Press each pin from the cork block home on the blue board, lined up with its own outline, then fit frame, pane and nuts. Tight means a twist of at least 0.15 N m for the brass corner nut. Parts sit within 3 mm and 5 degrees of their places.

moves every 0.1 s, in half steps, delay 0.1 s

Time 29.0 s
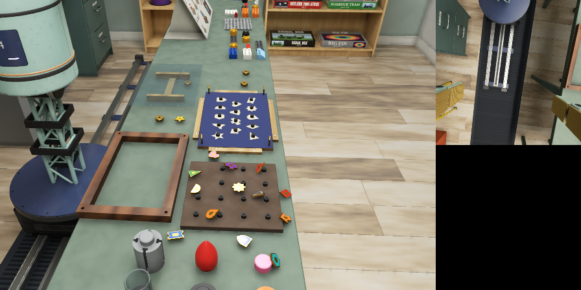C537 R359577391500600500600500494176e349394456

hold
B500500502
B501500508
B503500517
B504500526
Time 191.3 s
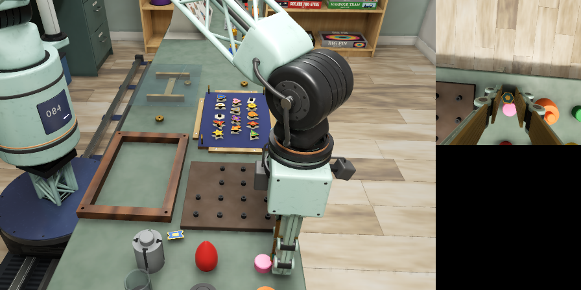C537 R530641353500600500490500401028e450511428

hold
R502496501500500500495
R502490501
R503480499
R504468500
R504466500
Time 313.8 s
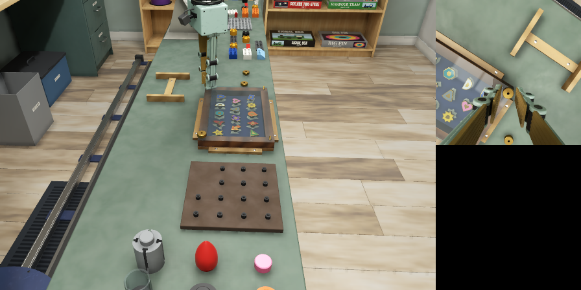C537 R495632515500600500462500593031e426468460

hold
R500500500500500500468
hold
hold
hold
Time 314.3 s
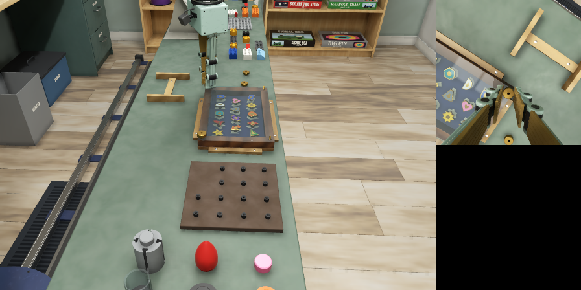C537 R495632515500600500462500593024e426468460

hold
hold
R500500500500520500500
R500500500500552500500
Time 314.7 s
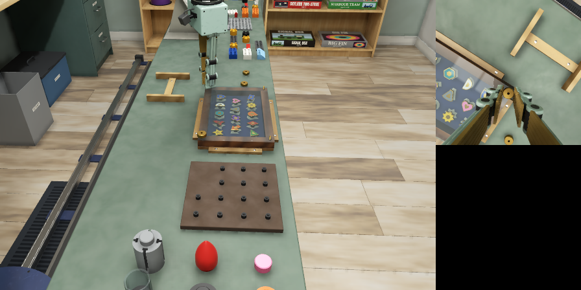C537 R495632515500600500468500595023e426468460

R500500500500574500500
R500500500500580500500
R500500500499582502500
R500500500499582502500
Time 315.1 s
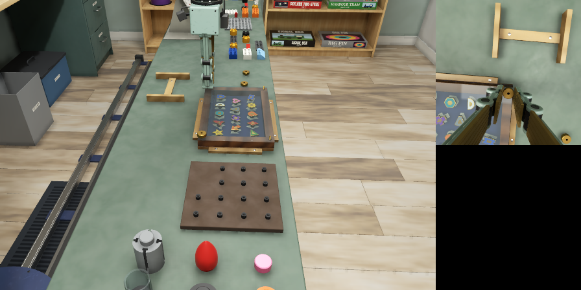C537 R495632515500600500527500596023e426468460

R500500500500582500500
R500500500498580499500
R500500500500580500500
R500500500502582501500
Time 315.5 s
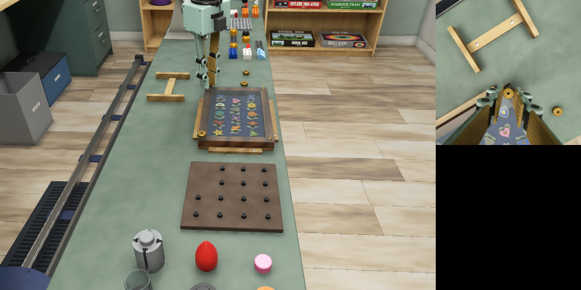C537 R495632515500600500578500563023e426468461

R500500500500582500500
R500500500500582500500
R499500502500578500500
R500500500500558500500
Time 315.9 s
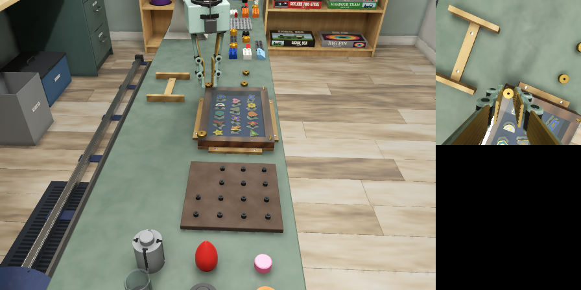C537 R495632515500600500600500507023e426468461

R500500500500538500500
R500500500500486500500
hold
hold
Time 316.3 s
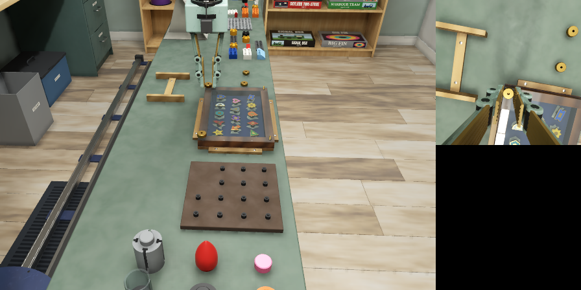C537 R495632515500600500600500503023e426468461

hold
hold
R500500500500520500500
R500500500500542500500
R500500500500554500500
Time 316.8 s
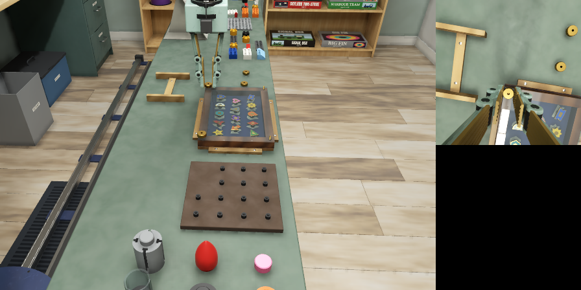C537 R495633515500600500599500489023e426468461

R500500500500554500500
R500500500500554500500
R500500500500552500510
R500500500500534500500
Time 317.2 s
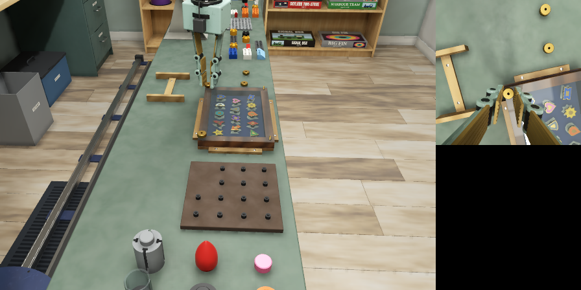C537 R495633515500600500587500452023e426468461

hold
hold
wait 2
R500498500
R504484501
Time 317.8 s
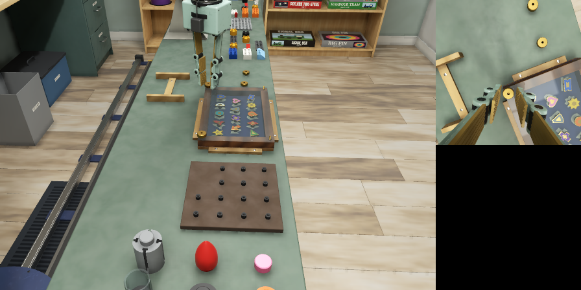C537 R495632515500600500585500447033e426468461

R510468506500496500500
R519470512500476500500
R526484517500454500504
R526494517500440500500
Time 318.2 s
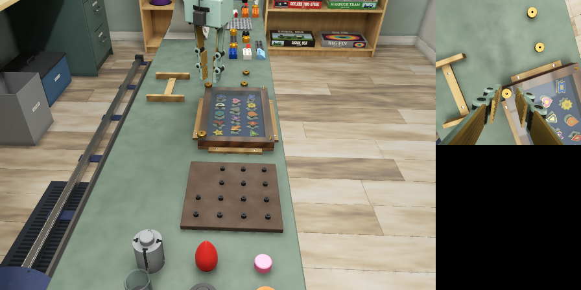C537 R498627516500600500591500458033e426468460

R524496514500434500500
R523498513500432500500
R521500513500432500500
R521498513501434498500
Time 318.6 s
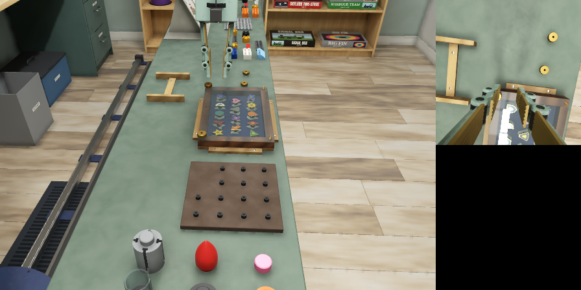C537 R503626520499600500600501507037e429471462

R519500512501434498500
R519500512501434498500
R517502511500432500500
R518500509502432501500
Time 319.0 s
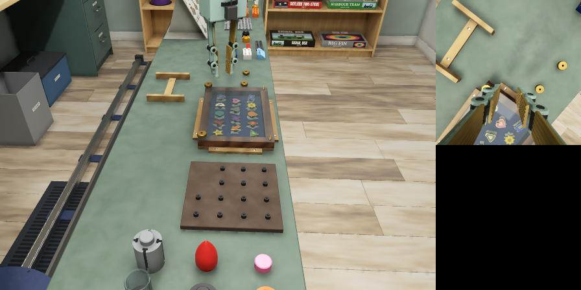C537 R507626522500600499583500555037e431474463

R518500509502434501500
R517500511501434498500
R518502514501434498500
R517500511501434498500
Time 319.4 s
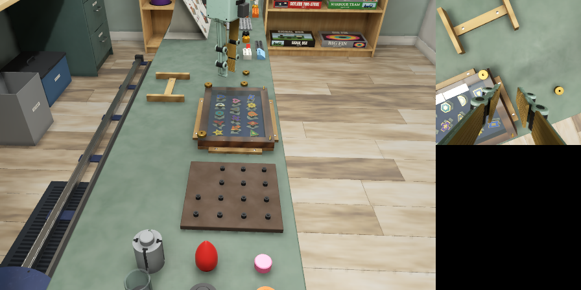C537 R511626525500600500545500589037e433477465

R520500510501432498500
R517500511500432500500
R519502512500434500500
R519502512500434500500
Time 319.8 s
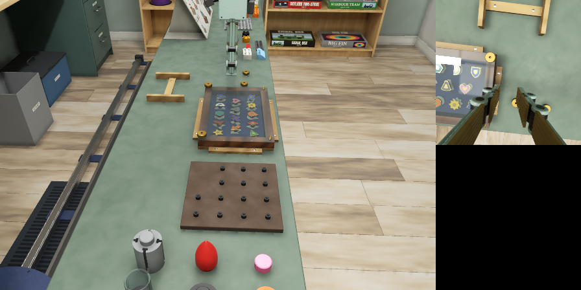C537 R515626527500600500495500600037e435481466

R519500512501434498500
R521504513501434498500
R523504513501432498500
R523512513500432500500
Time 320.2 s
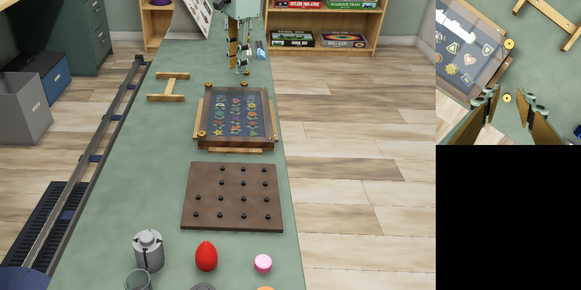C537 R519627530500600500446500584037e438485468

R523514513500438500500
R517522511501460498500
R507528505501482498500
R501518503503494499500
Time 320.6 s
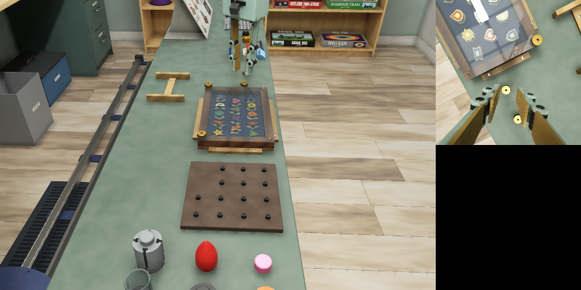C537 R523631532500600499419500558037e441491470

R502504501
hold
hold
R504514500
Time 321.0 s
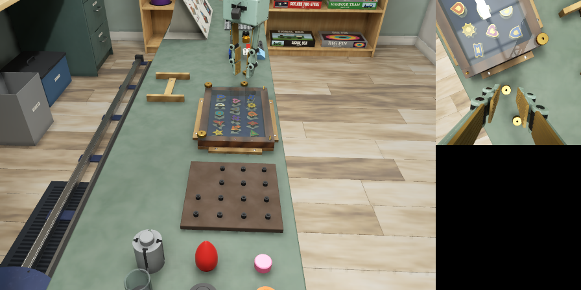C537 R523632532500600500418500557037e441491469

R509526499
R508536501
R504532501
R502526501
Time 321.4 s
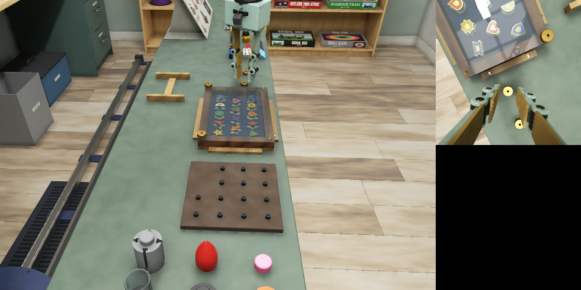C537 R525638533500600500418500557037e443495471

R503518499
R502508501
R500504500
hold
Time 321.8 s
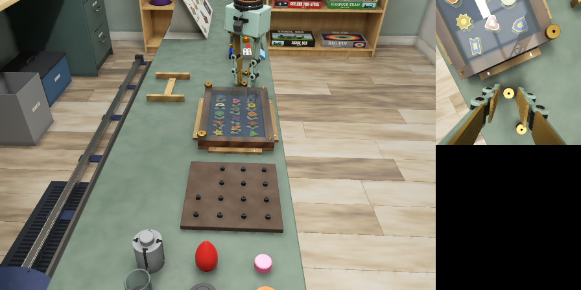C537 R525641533500600500418500557037e444496471

R500500500498500499463
hold
R500500500500500500500
hold
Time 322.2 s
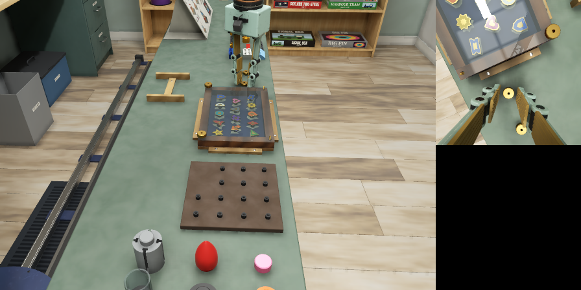C537 R525641533500600500418500557030e444496471

hold
hold
R500494500
R500480500
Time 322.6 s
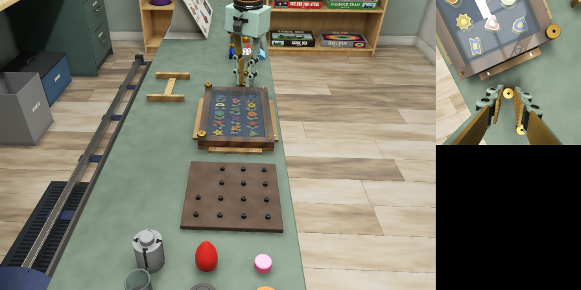C537 R525641533500600500418500557023e444496471

R500468500
R500464500
R500472500
R500486500
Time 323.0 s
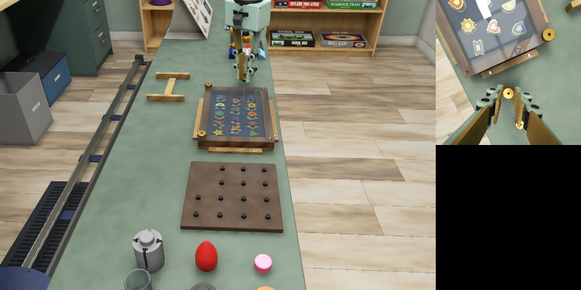C537 R525635533500600500418500557023e442493470

hold
hold
hold
R501482498
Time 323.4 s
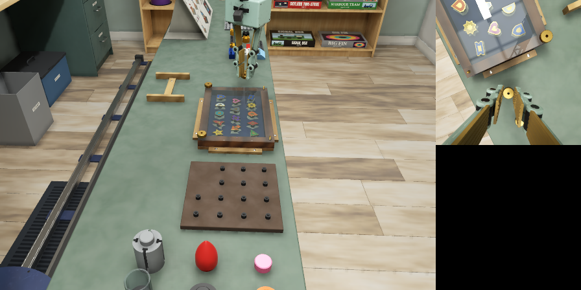C537 R525634533500600500418500557023e442493470

R502466494500498500500
R507466488500478500500
R514480482500456500500
R515488480499442502500
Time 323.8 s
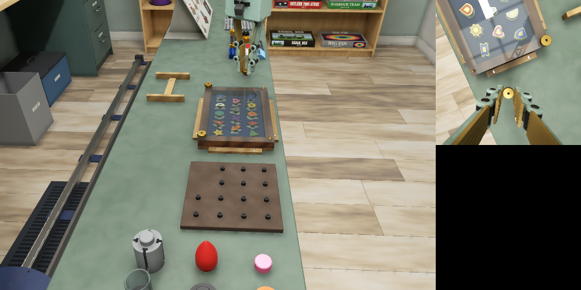C537 R526628531500600500412500547023e442490467

R512492481500438500500
R511498483500434500500
R510496485498434499500
R510498485498434499500
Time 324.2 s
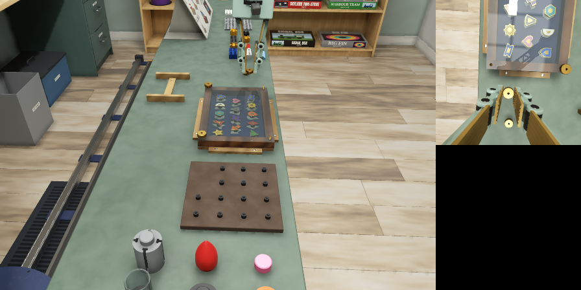C537 R529627527500600500400500500023e443489465

R510498485498434499500
R510500485500434500500
R510500487500434500500
R510500487500434500500
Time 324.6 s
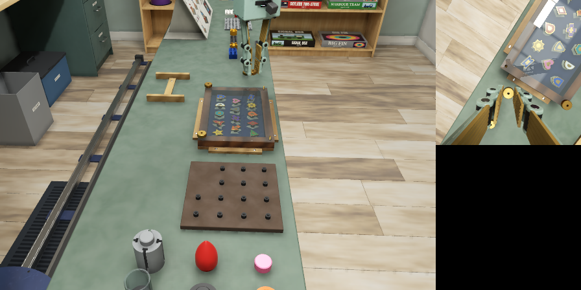C537 R531626523500600500413500451023e444489463

R508500486500434500500
R510500485500434500500
R510500485500434500500
R510500485500434500500
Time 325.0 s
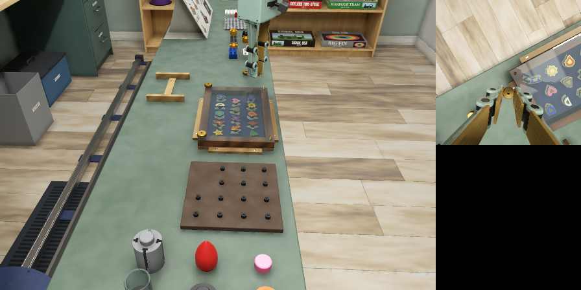C537 R534626520500600500447500415023e445489462

R510500485500434500500
R510500485500434500500
R511502483500434500500
R513502479500434500500
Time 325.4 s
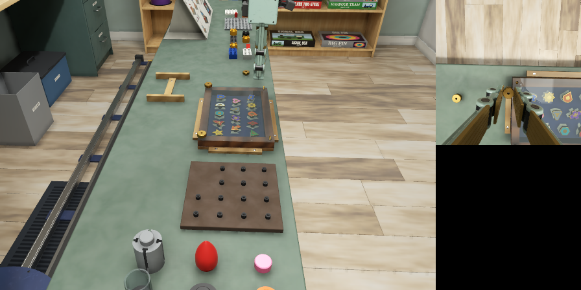C537 R536626517500600500496500400023e447489460

R513504479500438500500
R511510483500462500500
R509514489499486497500
R505510493
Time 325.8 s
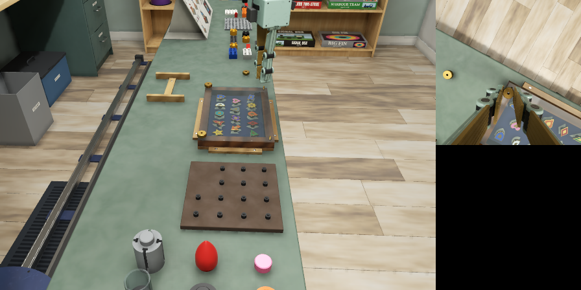C537 R538628513500600500532500405023e449490458

hold
R500500500500500500500
hold
R500500500
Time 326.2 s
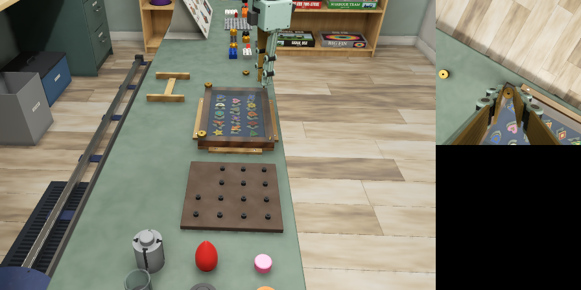C537 R539629512501600500533500405023e449490458

hold
R500504500
R500510500
R500512500
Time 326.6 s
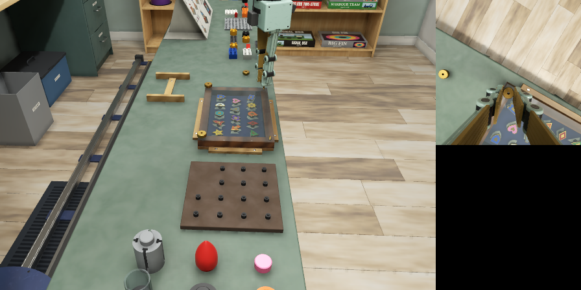C537 R539630512500600500532500405023e449491458

R500510500
R502512501
R500510500
R500504500
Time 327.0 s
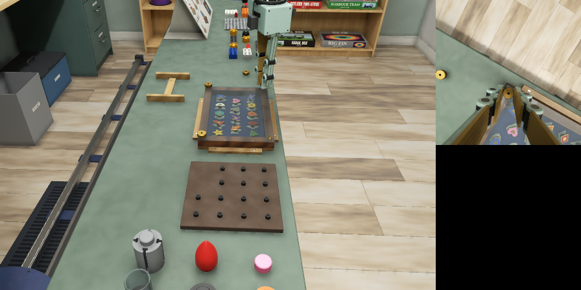C537 R539632512500600500532500405023e450492458

hold
hold
R500500500500534500500
R500500500500568500500
R499500502500578500500
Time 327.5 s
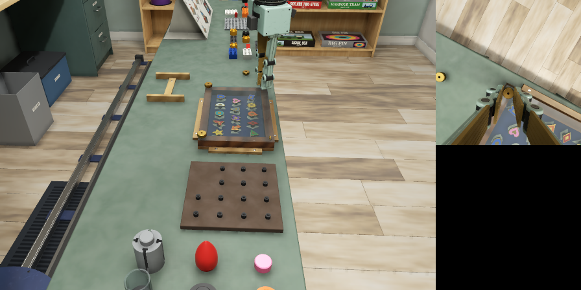C537 R539632513500600500515500401023e450492458

R499500502500578500500
R500500500502580501500
R502500501502580501500
R502500501500580500500
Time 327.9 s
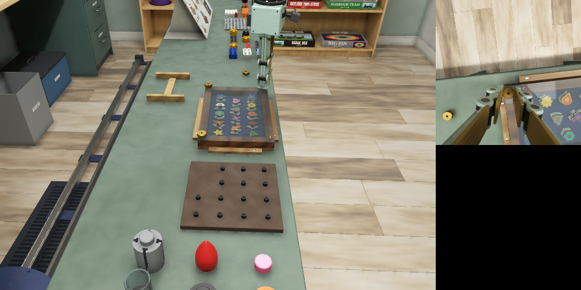C537 R539632513500600500456500410023e450492458

R500500500500580500500
R500500500500580500500
R500500500500580500500
R500500500500580500500
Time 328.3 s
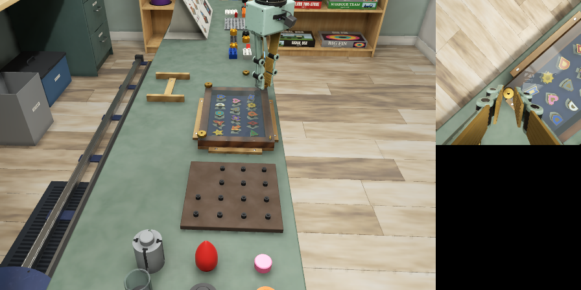C537 R539632513500600500412500452023e450492458

R500500500500580500500
R500500500500580500500
R500500500500580500500
R500500500500580500500
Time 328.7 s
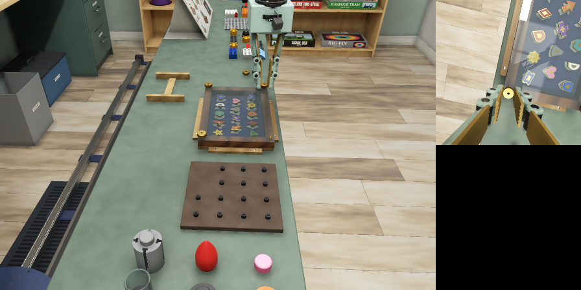C537 R539632513500600500401500512023e450493458

R500500500500580500500
R500500500500580500500
R500500500500580500500
R500500500500580500500
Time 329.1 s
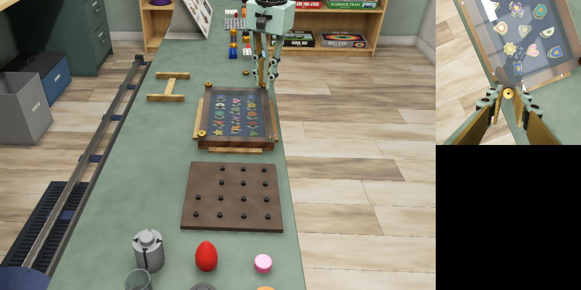C537 R539632513500600500426500567023e450493458

R500500500500580500500
R500500500500580500500
R500500500500580500500
R500500500500580500500
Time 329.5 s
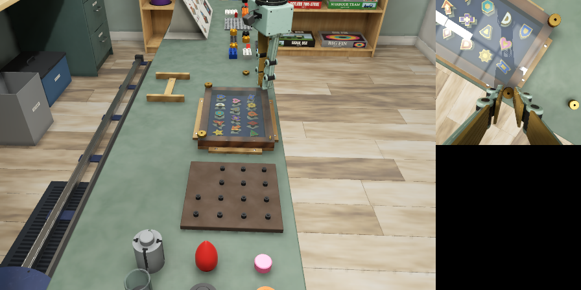C537 R539632513500600500479500598023e450493458

R500500500500580500500
R500500500500580500500
R500500500500580500500
R500500500500580500500
